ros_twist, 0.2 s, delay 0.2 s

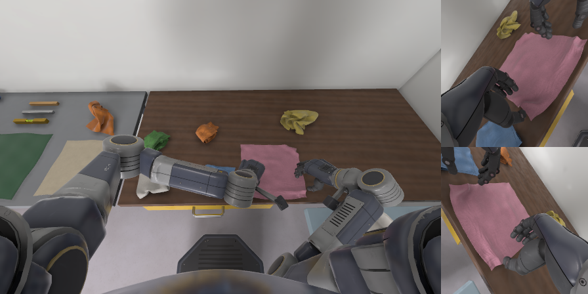R 344 -300 863, 3 0 -100, 87 50 2, 40, tips 15 19 124, 21 75 125, 4 75 125, -12 75 122, -28 77 109. L 343 -114 864, 3 0 -100, -88 47 -2, 41, tips 15 -19 124, 21 -74 125, 4 -74 125, -12 -75 122, -28 -77 109. Base. Head 0 57. Camera 102 -1 1469, 54 0 -84, 0 -100 0

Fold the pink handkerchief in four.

right_twist: {linear: {x: 0.043, y: -0.018, z: 0.056}, angular: {x: -0.01, y: 0.05, z: -0.05}}
right_gripper: {position: 0.040}
right_thumb: {thumb_x: 0.000, thumb_y: 0.000, thumb_z: 0.000}
right_index: {index_x: 0.000, index_y: 0.000, index_z: 0.000}
right_middle: {middle_x: 0.000, middle_y: 0.000, middle_z: 0.000}
right_ring: {ring_x: 0.000, ring_y: 0.000, ring_z: 0.000}
right_little: {little_x: 0.000, little_y: 0.000, little_z: 0.000}
left_twist: {linear: {x: 0.045, y: 0.016, z: 0.051}, angular: {x: 0.00, y: 0.05, z: 0.04}}
left_gripper: {position: 0.041}
left_thumb: {thumb_x: 0.000, thumb_y: 0.000, thumb_z: 0.000}
left_index: {index_x: 0.000, index_y: 0.000, index_z: 0.000}
left_middle: {middle_x: 0.000, middle_y: 0.000, middle_z: 0.000}
left_ring: {ring_x: 0.000, ring_y: 0.000, ring_z: 0.000}
left_little: {little_x: 0.000, little_y: 0.000, little_z: 0.000}
cmd_vel: {linear: {x: 0.000, y: 0.000}, angular: {z: 0.00}}
head: {pan: 0.00, tilt: 0.00}
